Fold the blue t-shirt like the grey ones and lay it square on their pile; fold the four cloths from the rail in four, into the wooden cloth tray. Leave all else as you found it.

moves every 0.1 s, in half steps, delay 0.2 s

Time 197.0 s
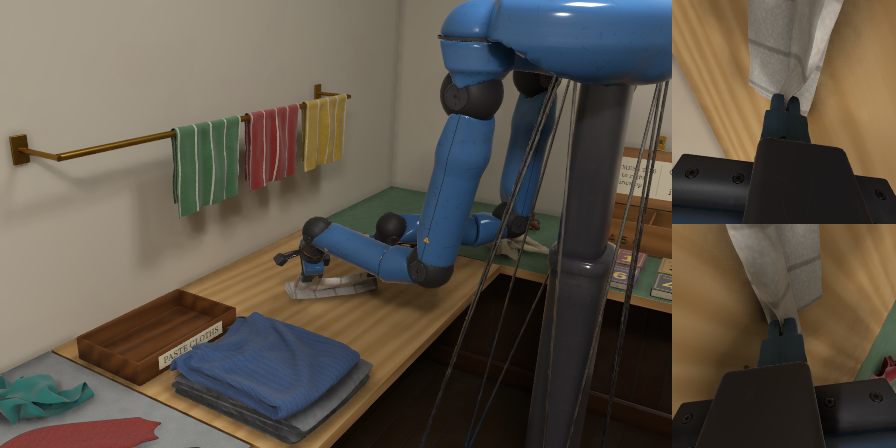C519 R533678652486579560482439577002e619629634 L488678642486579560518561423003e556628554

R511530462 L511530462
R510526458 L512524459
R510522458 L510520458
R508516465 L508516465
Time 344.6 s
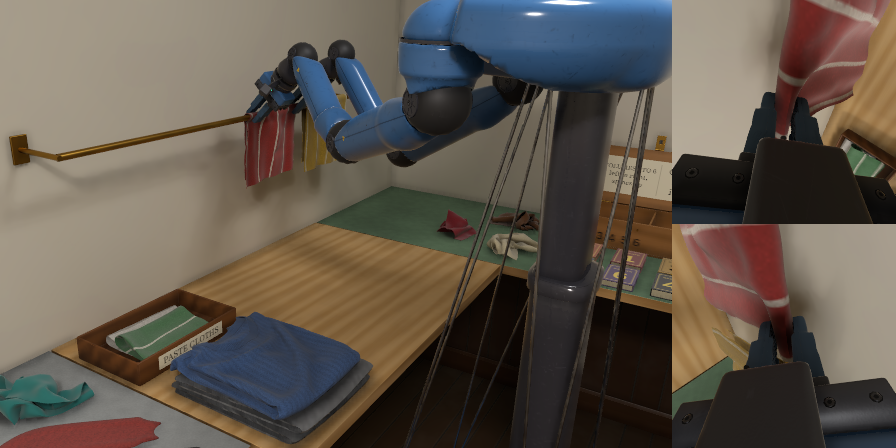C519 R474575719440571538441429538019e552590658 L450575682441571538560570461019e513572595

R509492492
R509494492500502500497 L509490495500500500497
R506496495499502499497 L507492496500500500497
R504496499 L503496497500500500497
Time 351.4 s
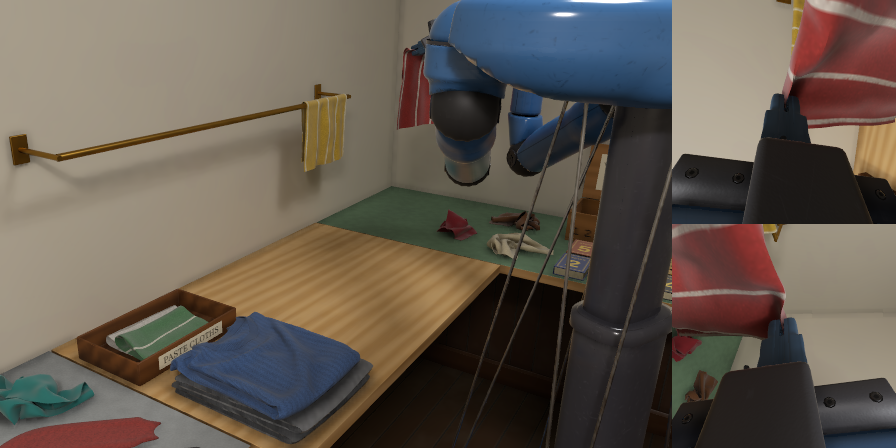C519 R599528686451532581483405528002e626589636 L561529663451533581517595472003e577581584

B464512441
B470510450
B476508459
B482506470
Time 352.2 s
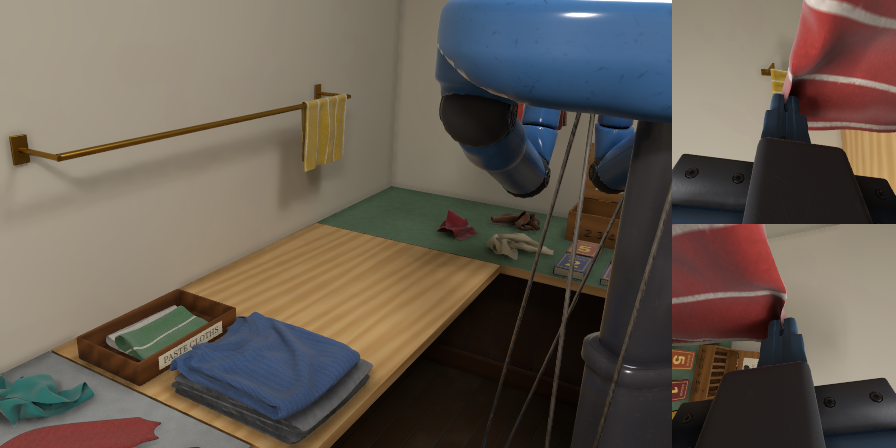C519 R649528658475532591492405531002e663589600 L606528646475532591509595469003e601581564

R497506503 L496506504
R493512495497504500500 L491512502497504500500
R487524495497508500500 L486524505497508500500
R480540499494512500500 L475540515494512500500
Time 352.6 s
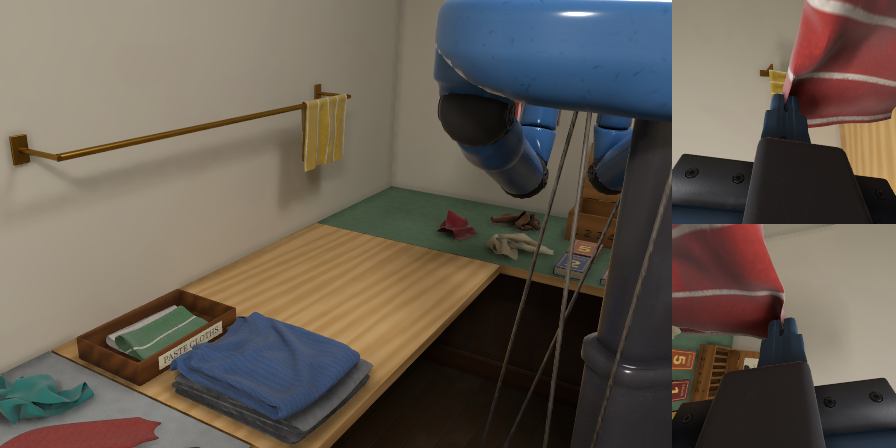C519 R648529659476533591492406532002e663589599 L605530648475533591508594468003e601582564

R473552503492514500500 L467552523492514500500
R470556506492514500500 L465556527492514500500
R473556506492514500500 L468556527492514500500
R474556502492514500500 L471554524492514500500
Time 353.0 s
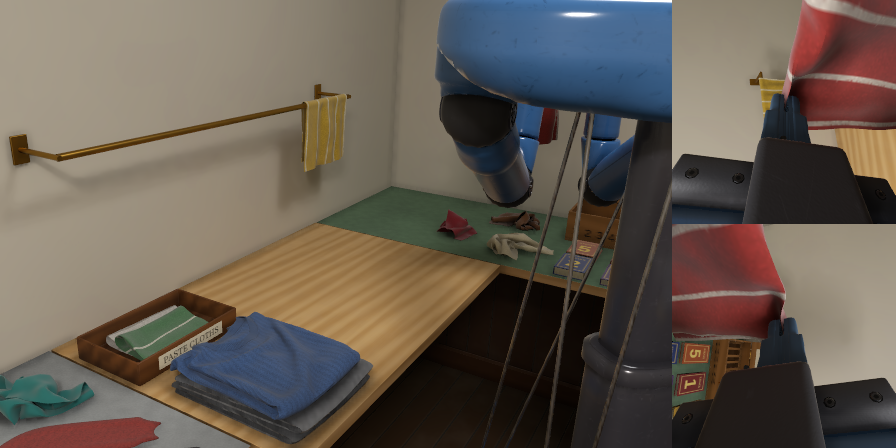C519 R644539659484537591495407537002e656595595 L599539651484537591506593463003e594587565

R477556499492514500500 L472554520492514500500
R477554499493514498500 L474554519492514500500
R473554500493514498500 L474554522493514498500
R472556502492514500500 L472556523493514498500
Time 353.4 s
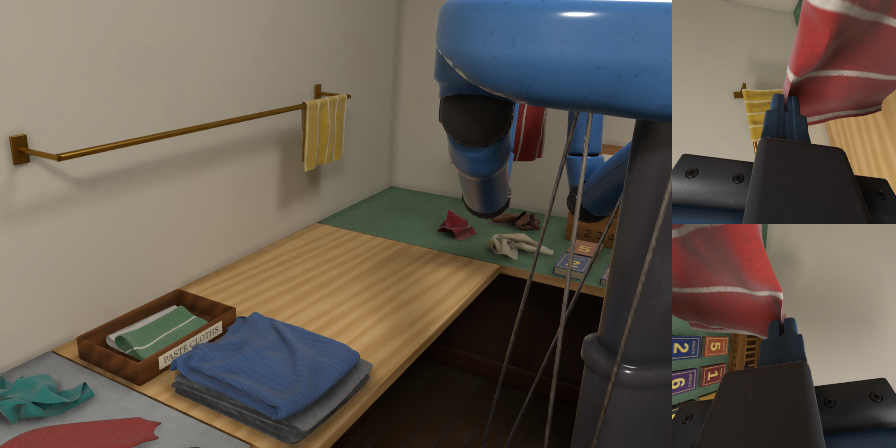C519 R638551660494543590499410543002e648602587 L593551657493543590502590457003e584593565

R473556503492514500500 L472556523492514500500
R474556502492514500500 L475556523492514500500
R475556499492514500500 L476556522492514500500
R475558499492512500500 L478556520492514500500
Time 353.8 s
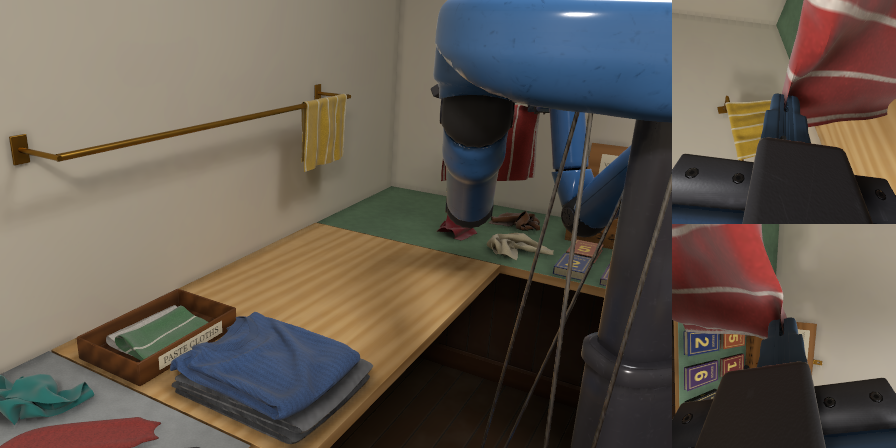C519 R632564661504548587503412548002e643608579 L587564663503549587498587452003e575598563

R475556499492514500500 L476556522493514501500
R473556500491514502500 L476558522493516501500
R469556502491514502500 L475556523491516502500
R469558502491516502500 L473556527491516502500
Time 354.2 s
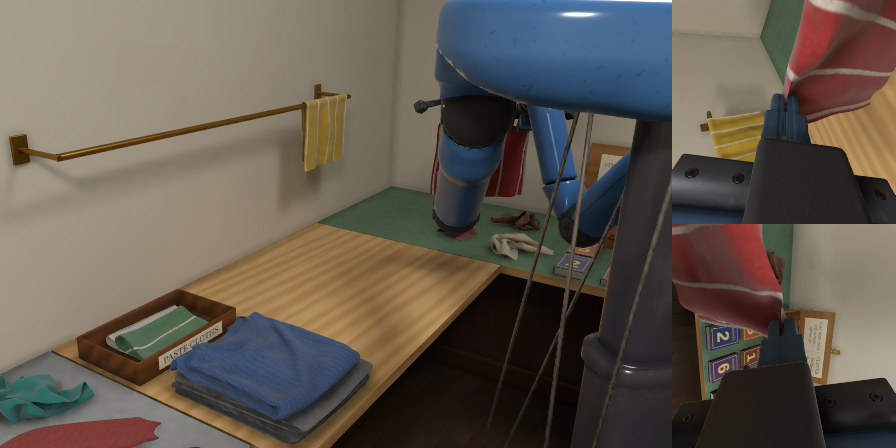C519 R627577661513554583508416553002e639611573 L582577668512554583492584447003e568601562

R469558502491516502500 L475556529491516502500
R467558503491514502500 L475558529491516502500
R467558503491514502500 L476558527491514502500
R469558502493516504500 L478558526493514504500
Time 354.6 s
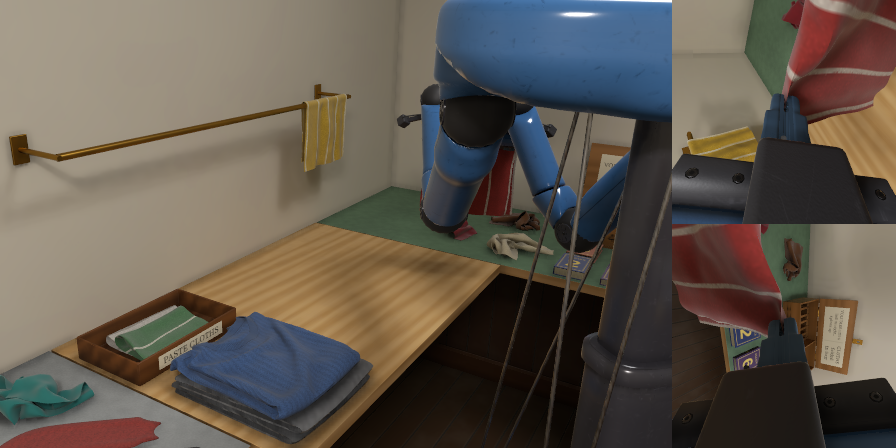C519 R620590661521559578516419557002e636613569 L576590674521560577483580443003e562601563

R469558499493516504500 L481556526493516504500
R472558499490516504500 L479558525491516502500
R472558499490514504500 L481560520491514502500
R476560498491514502500 L485560516493514504500
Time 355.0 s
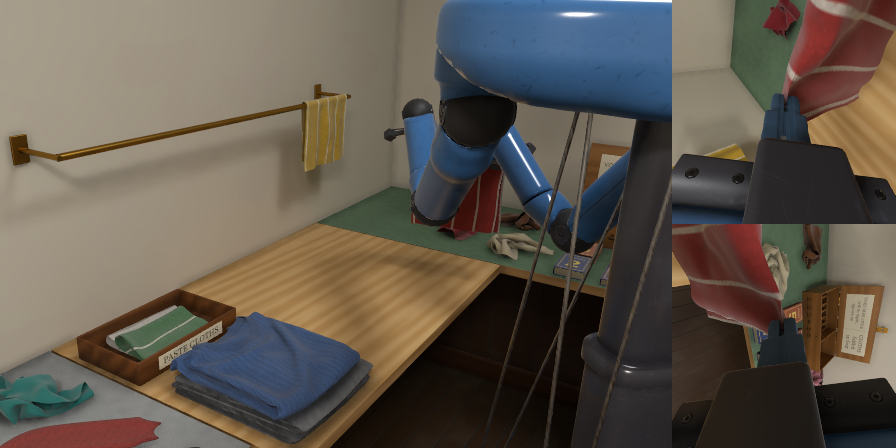C519 R613603662529564571525423559002e633612567 L571603680529565571475576440003e557598565

R482560495493514504500 L490560512493514504500
R486560491493514504500 L493560507493514504500
R489564491493512504500 L496562501493512504500
R492566491493506504500 L496564498494508503500
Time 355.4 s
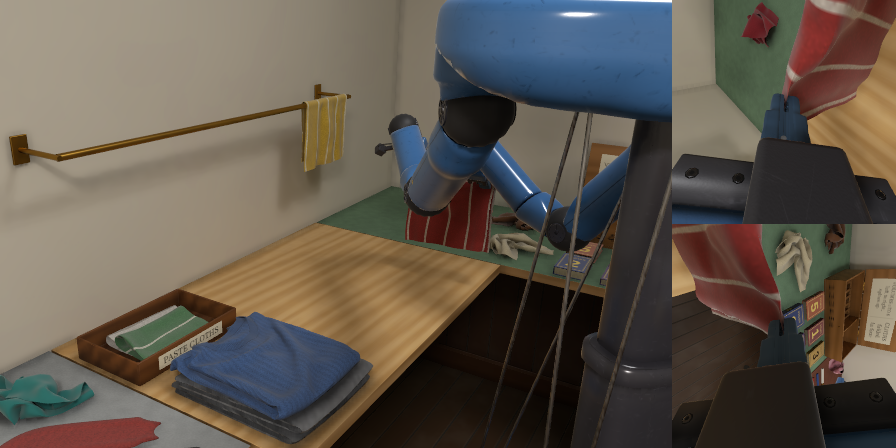C519 R608616661535569563534428561002e631611567 L568617684534570563466572439003e554594568

R493566490494504503500 L496564496496504501500
R493566490494504503500 L495566494494504503500
R491564487496502504500 L493566490496502504500
R488560481496502504500 L489560485496502504500
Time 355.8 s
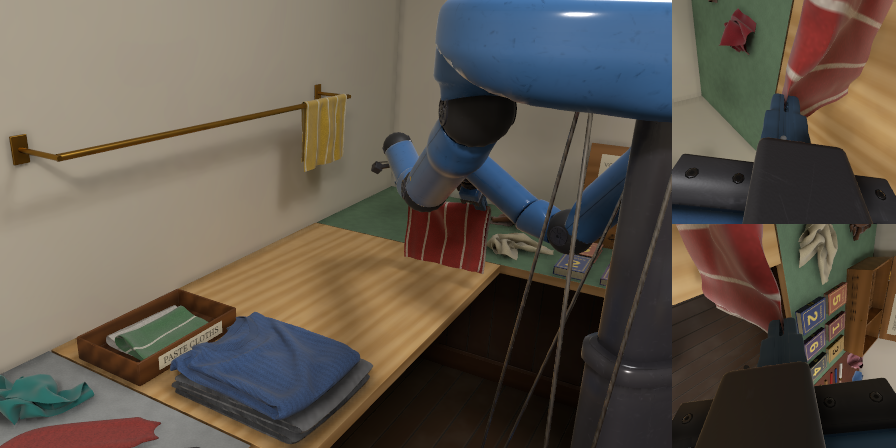C519 R606631659537573558538432562002e631613565 L567632683537573558462568438003e553592570

R484556474496500504500 L485556475
R477552464496500504500 L479550465497500503500
R473550459497500503500 L475550458496500504500
R475550458496500501500 L475550458
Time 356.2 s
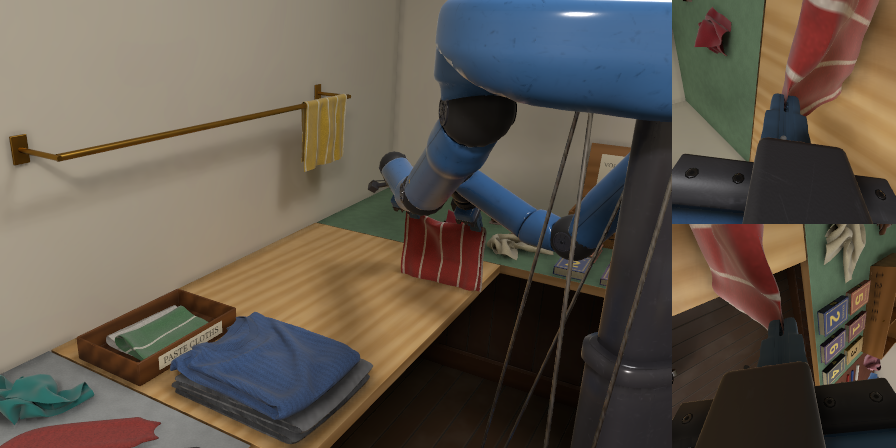C519 R603645655535576555541435564002e632615562 L565645680536575555459566437003e552593569

R477548461 L475550461496500501500
R476550462497500503500 L475550461
R476550462 L476548462
R475548461499500501500 L476548459499500501500
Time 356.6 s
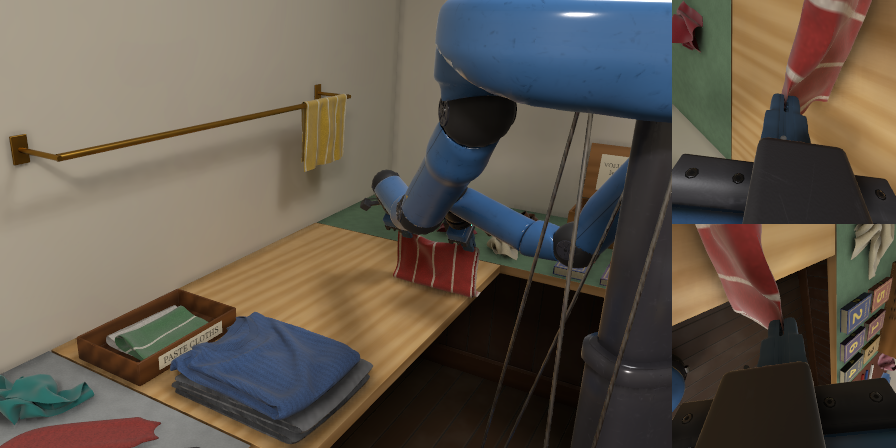C519 R597656646535577553542436565002e632617557 L559656671535577553458563435003e550601562

R473546459499500501500 L475548458497500503500
R475546458497500503500 L475546458
R475546458 L473544459499500501500
R475546458 L475546458
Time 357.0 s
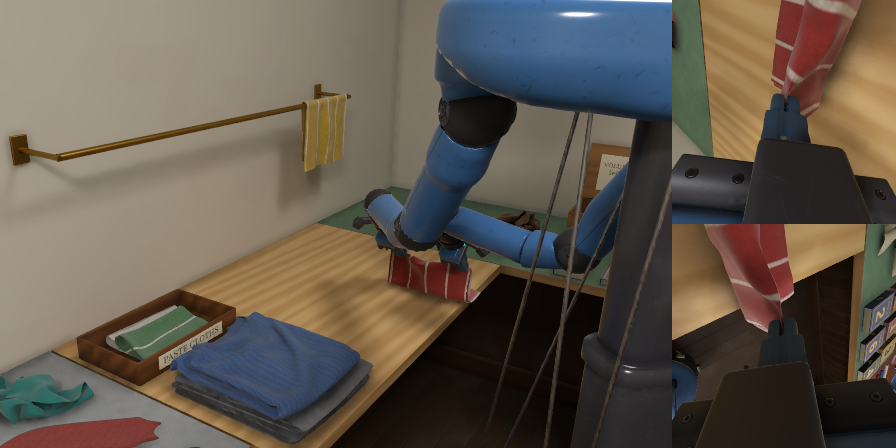C519 R591667637534578552542438566002e631618553 L553667662534579552457562434003e548608554

R473544456499500501500 L475546458499500501500
R472542455497500503500 L472544455
R474540454 L474540454499500501500
R472538452 L474538451
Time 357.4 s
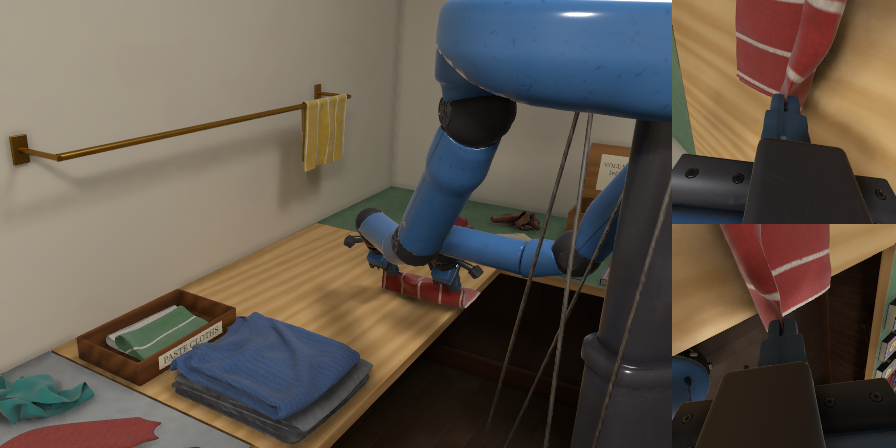C519 R586677628533579551543439566002e629619550 L547677652533579551457561434003e547613547

R472534449499500501500 L475534452499502501500
R471530448499502501500 L474532451
R472526447 L474526451499502501500
R470518446497504500500 L472520449499504499500
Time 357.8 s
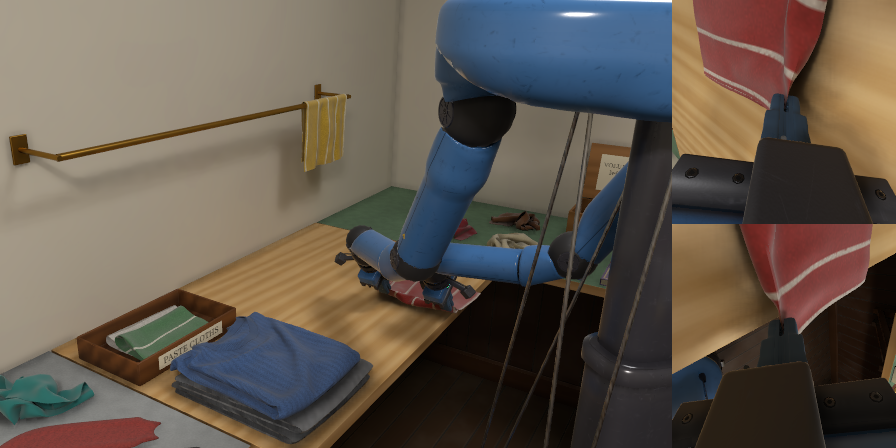C519 R579685617533580551544440567002e626618547 L541685642533580551456560433003e546618539

R471512448 L474512454
R475506458500502500500 L477506461500502500500
R484502471500502500500 L484502474
R493500487 L495500488499502501500
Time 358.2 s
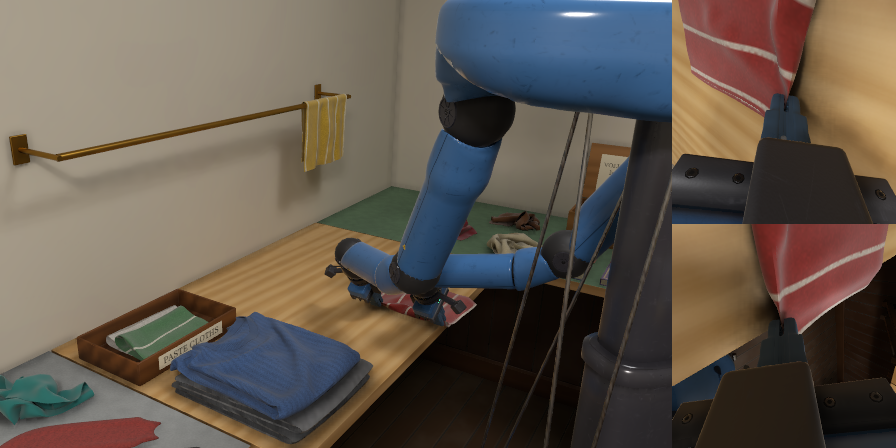C519 R573689606534580549545440566002e622617544 L535689631534580550455560434003e545621532

hold
hold
hold
hold
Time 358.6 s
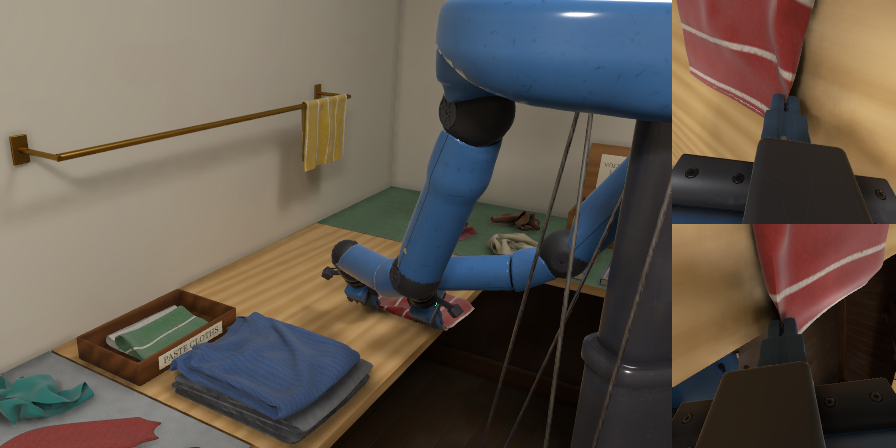C519 R571689603535580549545440566002e620616543 L534689629534580549454560434003e545622529

hold
R500500500
hold
hold
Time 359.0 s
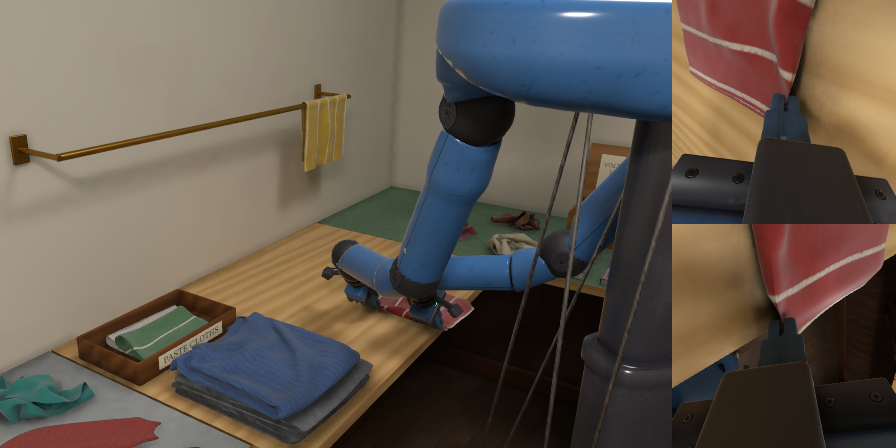C519 R571689603535580549545440566002e620616543 L534689629534580549454560434003e545622529

R501500501500500500513 L500500500500500500513
hold
R500500500
hold
hold
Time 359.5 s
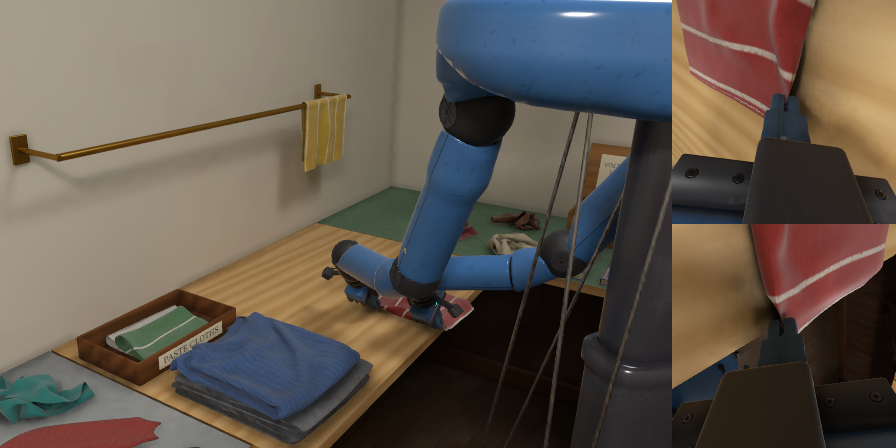C519 R571689603535580549545440566002e620616543 L534689629534580549454560434003e545622529

hold
hold
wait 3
R492486488 L493484490
R485470478 L485470481500498500500
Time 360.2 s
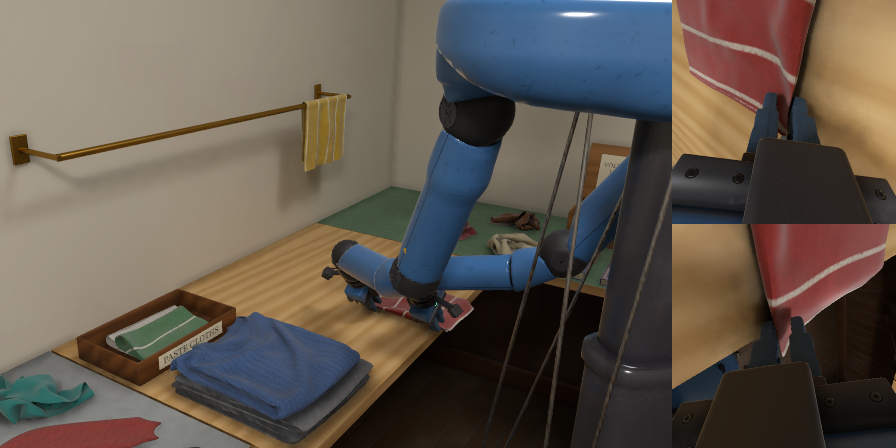C519 R571689603535580549545440566015e620616543 L534689629534580549454560434016e545622529

R487458480499492501500 L484460474500492500500
R493454487499484501500 L486454470499484501500
R507456502496476501500 L491456470496476501500
R521460514496468501500 L500460470496468501500
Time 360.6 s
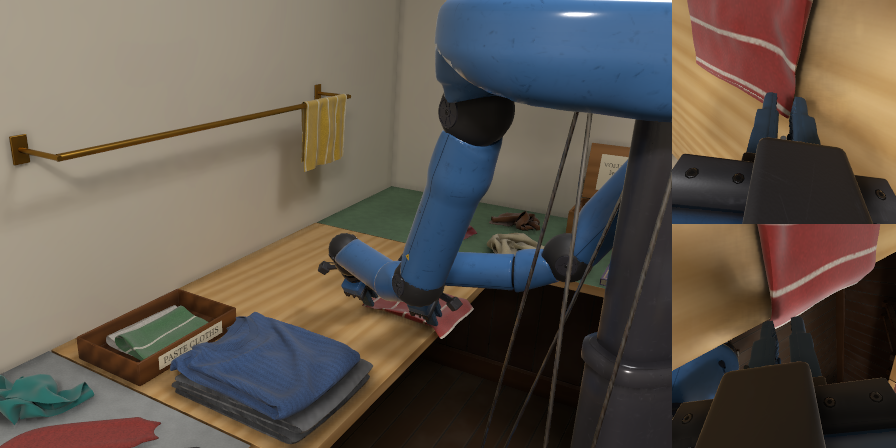C519 R569683600532581550543441568015e621617541 L531683625532580550457560432016e546624525

R532464522496464501500 L507466469496464501500
R537468528496464501500 L514468468494464503500
R540474531496464501500 L520474468494464503500
R540482531497464503500 L522482471496464501500
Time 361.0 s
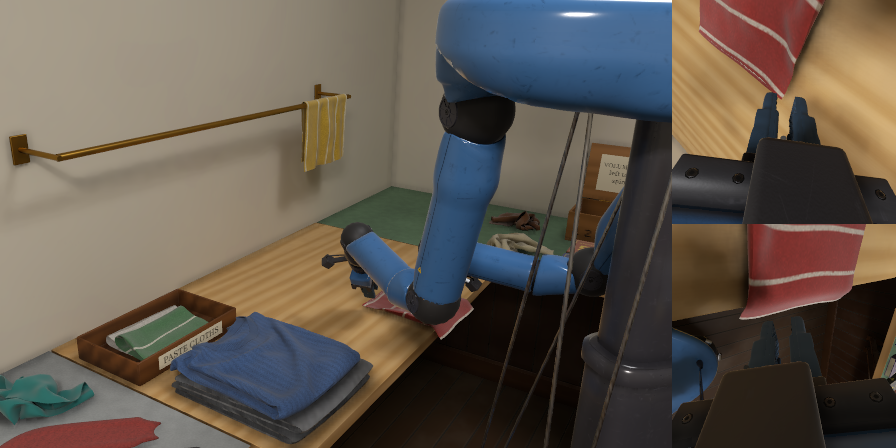C519 R574674603518583553526444579015e633623537 L531674618518582554475557422016e551627514

R537490531499464501500 L525490477499466501500
R534494531501464501500 L528496480501466501500
R534498534507466502500 L533500483506466500500
R534500537511466503500 L539500486510466502500
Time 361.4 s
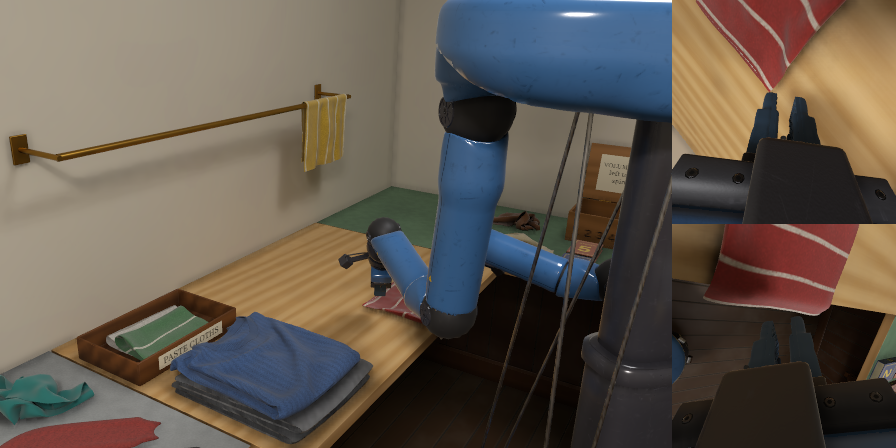C519 R582670610502584554504446584015e646627534 L536670612502584555496555416016e556629504

R534502540514466503500 L546502488511466503500
R534504540514466503500 L550502486514466503500
R534506540511466503500 L551504488513466502500
R531506539511466503500 L554508488510466502500
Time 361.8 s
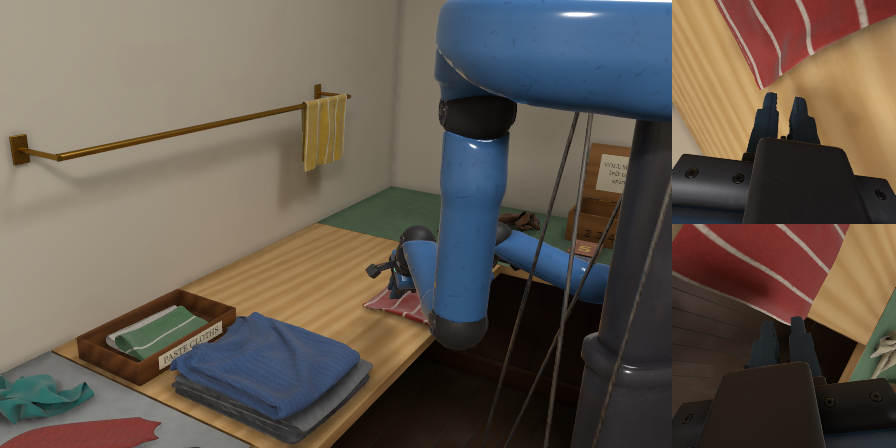C519 R589671618485579559483439578015e656629530 L545671609485580559516561422016e559630495

R528506537513466502500 L554510488511466503500
R526508531513466502500 L553510487511466503500
R522512526511466506500 L551512488511466503500
R519518523511466509500 L551516491511466506500
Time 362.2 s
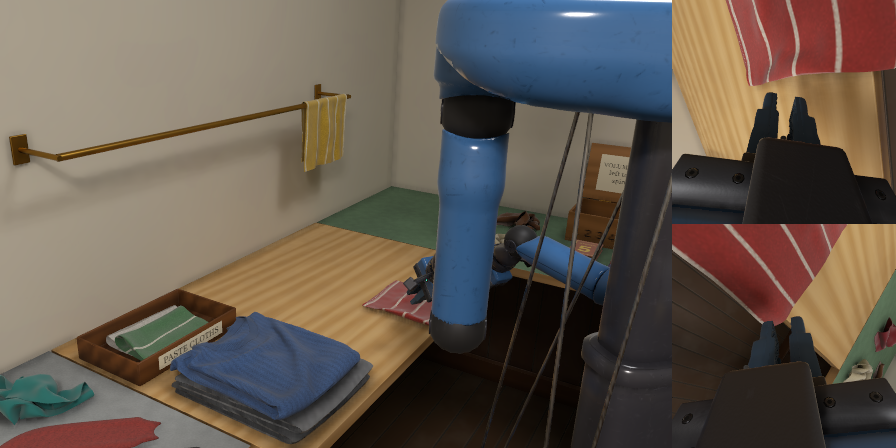C519 R596672626468574559466433565015e661629527 L557672605468573560533568434016e558629492

R518524522511466509500 L553524489510466507500
R515530519511466509500 L554530491510466507500
R513536518511466509500 L556536492508466509500
R511538515511468509500 L556538492508466509500
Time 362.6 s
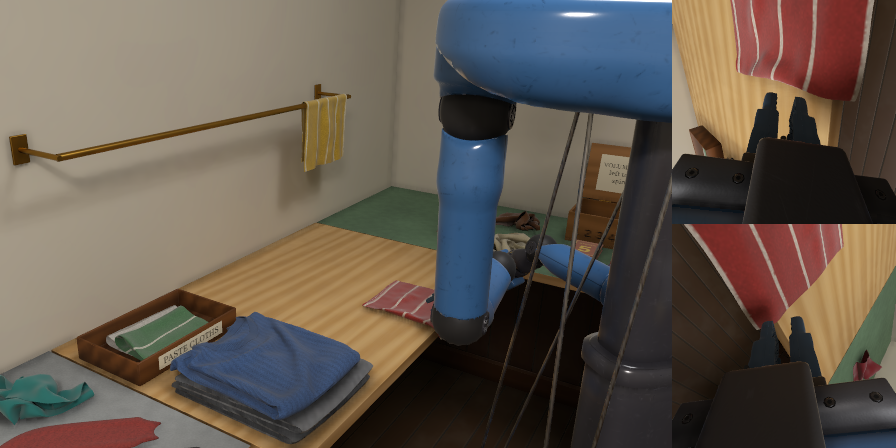C519 R600677632448567554455425549015e662629526 L569677603449566555545575451016e560629499

R507532510508474509500 L546532493508472506500
R505522506505482506500 L531524496506482503500
R503510503504490502500 L516514496501490501500
L504504496
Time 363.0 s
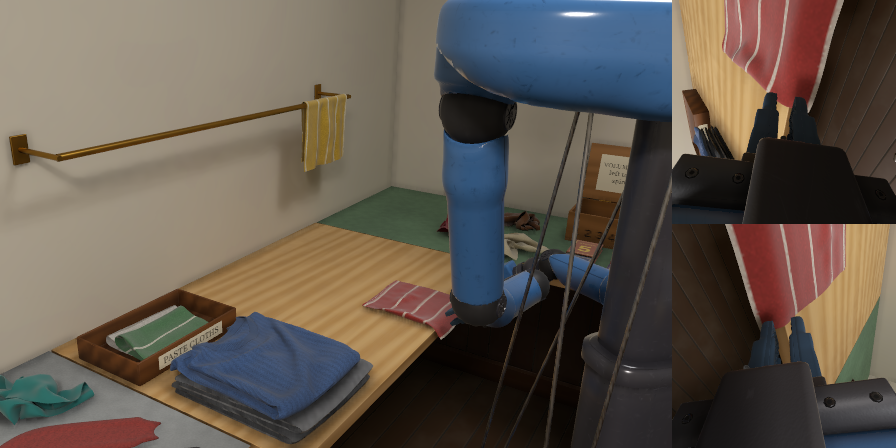C519 R602684635433559545452419534015e661629532 L580684602433559546549581467016e571627512

hold
hold
R499504499500500500540 L497504500500500500540
R497510500499500501540 L496510501501500501540
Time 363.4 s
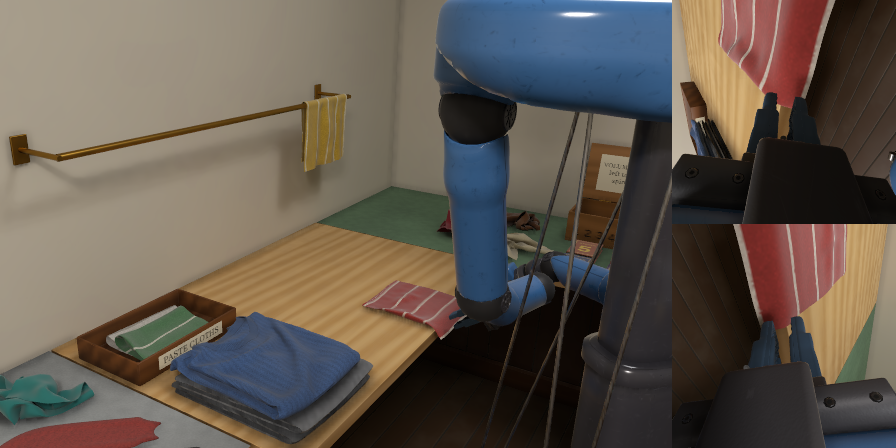C519 R603685635432558544451419532015e661629534 L581685601432559544550581468016e574626515

R494516503499500501540 L493516501501500501540
R491520505501500501540 L489518502501502501540
R488520505501498501526 L487518504501502501534
R487518507 L486518505
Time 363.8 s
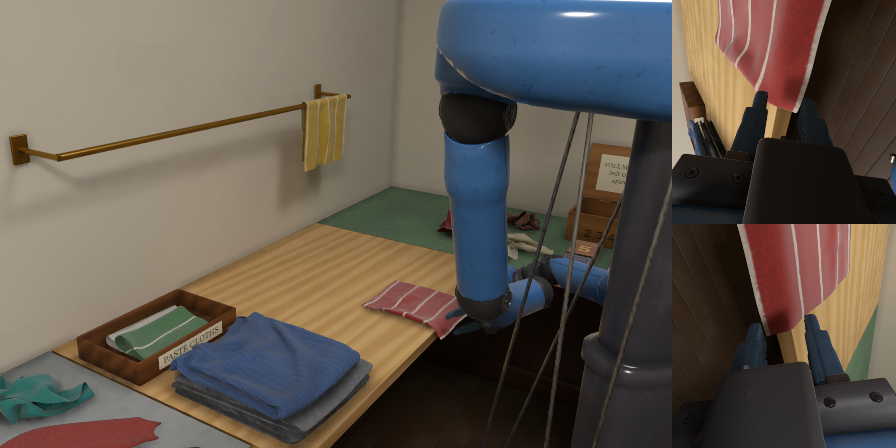C519 R602688635432558544452419532047e660629535 L580688601432558544549582469040e574626516

R486516508 L487518509
R484516509 L485516511
R484512512 L483514511
R481510512 L481510512
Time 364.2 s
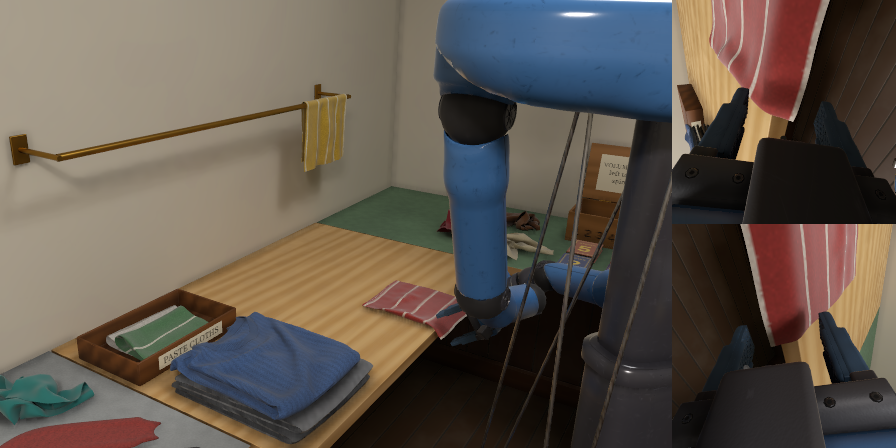C519 R599692637431557544452418531066e659628539 L576692603431557545548582469067e574626517

R477508513 L480508513
R477506513 L477506513
R484504512 L483504511
R490498507 L488498508
